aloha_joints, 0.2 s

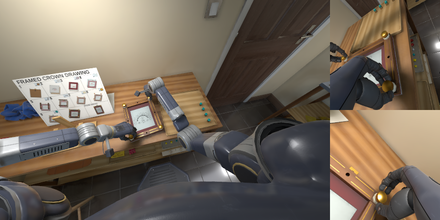R joints -18 36 -2 66 -2 -64 5, 616 -21 857, 1 0 -100, 97 26 1, 25, tips 15 26 124, 25 67 125, 6 67 126, -9 40 61, -21 39 54. L joints 58 86 -133 114 62 -16 4, 352 129 853, 0 0 -100, -43 91 -1, 17, tips 16 -31 124, 24 -64 126, 6 -62 125, -10 -40 60, -21 -40 54. Torso joints 620. Base. Head -13 57. Camera 103 -16 1467, 52 -12 -84, -22 -97 0
[1.010, 1.497, -2.319, 1.984, 1.080, -0.285, 0.062, 0.18, 0.016, -0.031, 0.124, 0.024, -0.064, 0.126, 0.006, -0.062, 0.125, -0.010, -0.040, 0.060, -0.021, -0.040, 0.054, -0.308, 0.624, -0.038, 1.152, -0.034, -1.121, 0.090, 0.27, 0.015, 0.026, 0.124, 0.025, 0.067, 0.125, 0.006, 0.067, 0.126, -0.009, 0.040, 0.061, -0.021, 0.039, 0.054, 0.620, 0.000, 0.000, 0.000, -0.227, 1.000]

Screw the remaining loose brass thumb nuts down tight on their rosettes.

[0.917, 1.592, -2.388, 1.966, 1.212, -0.171, -0.016, 0.02, 0.014, -0.041, 0.121, 0.023, -0.057, 0.124, 0.006, -0.057, 0.123, -0.010, -0.040, 0.058, -0.021, -0.040, 0.053, -0.269, 0.627, -0.077, 1.148, 0.033, -1.116, 0.022, 0.26, 0.014, 0.027, 0.124, 0.024, 0.067, 0.125, 0.006, 0.067, 0.126, -0.010, 0.040, 0.063, -0.021, 0.039, 0.056, 0.620, 0.000, 0.000, 0.000, -0.225, 0.999]
